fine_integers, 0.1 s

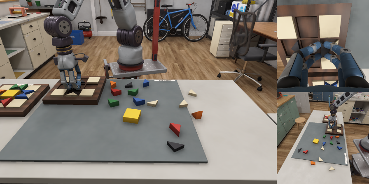R 643 -335 62, 2 5 -100, 96 -27 0, 5, tips 18 -12 146, 18 10 146, -18 11 146, -18 -12 145. Camera 1404 -242 443, -83 22 -50, 26 97 0
64333,-33459,6174,-24795,-18733,-733,518,1836,-1152,14593,1842,966,14635,-1842,1105,14595,-1842,-1187,14539

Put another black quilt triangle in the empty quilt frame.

64387,-33439,5301,-24802,-18740,-795,0,1837,-312,14245,1842,-267,14099,-1842,-30,14093,-1842,-75,14075
